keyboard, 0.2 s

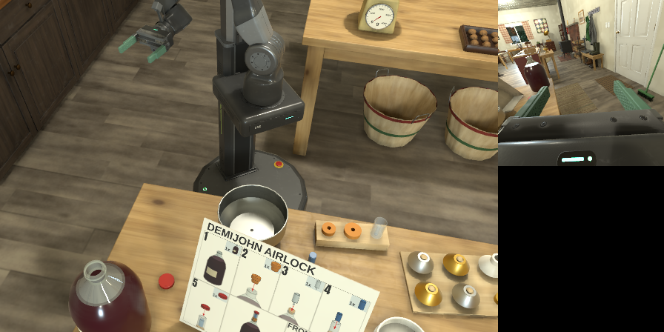R -331 803 1219, -51 7 -86, -86 7 51, 110. Base. Camera 1118, 2 73 68, 100 -3 0

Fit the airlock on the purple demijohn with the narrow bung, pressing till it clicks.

-
